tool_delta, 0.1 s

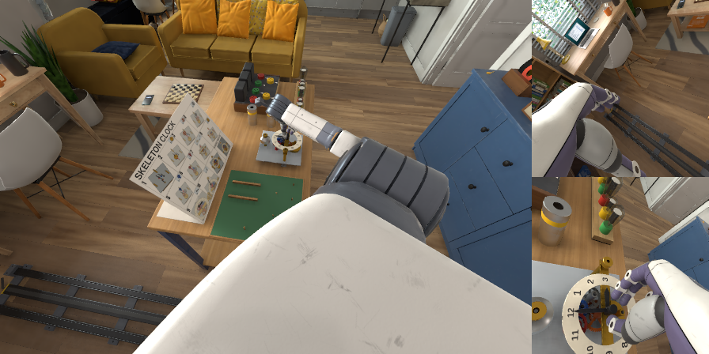R 95 618 661, 0 100 0, 60 0 80, 21, tips 15 29 124, 24 65 125, 7 65 125, -10 41 65, -22 39 59. L -477 245 113, 0 100 0, 78 0 -62, 96, tips 15 12 123, 21 -106 124, 4 -106 125, -13 -107 122, -28 -104 102. Base. Head -52 55. Camera 738, 0 82 57, 100 0 0

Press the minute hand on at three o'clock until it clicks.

R500500507500501500498t500500500i500500500m500500500l500500501 L500500500
